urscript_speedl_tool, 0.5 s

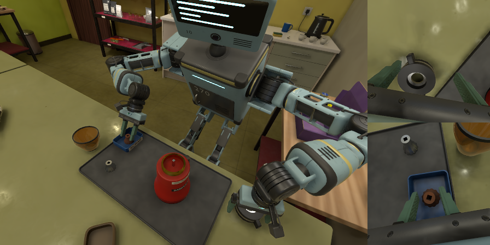R -213 587 536, -24 84 -49, -89 1 46, 42. L 250 570 211, 0 100 1, -97 0 24, 110. Base. Camera 633, 5 67 74, 100 -7 0

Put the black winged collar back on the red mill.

speedl(in_tool([0.000, 0.000, 0.000, 0.00, 0.00, 0.00]), a=5) # right
rq_move(157) # right
speedl(in_tool([-0.091, -0.035, 0.002, 0.00, 0.00, 0.00]), a=5) # left
rq_move(1) # left
set_base([0.000, 0.000, 0.000])
